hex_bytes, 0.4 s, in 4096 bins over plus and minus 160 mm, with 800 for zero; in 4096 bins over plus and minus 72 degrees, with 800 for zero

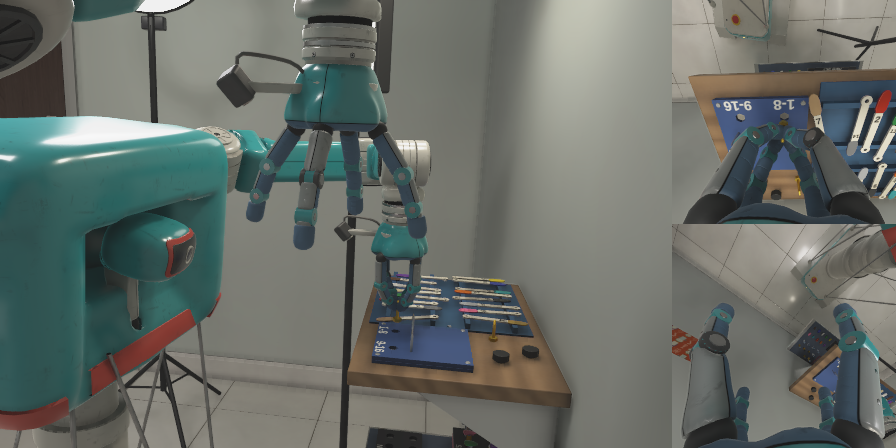R 1 98 484, 0 100 0, 29 0 96, 126, tips 0 -73 123, 72 0 123, 0 72 123, -72 0 123. L 104 300 839, 1 100 0, -57 1 82, 0, tips 0 4 123, 6 0 123, 0 -8 123, -6 0 123. Base. Camera 355, 1 21 98, 100 -3 0

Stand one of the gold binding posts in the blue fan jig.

8008008008008008000008008008008008008008008008008008008007FF8148B182780E800FFF8008108078077F38058008008008007F37FE800800800
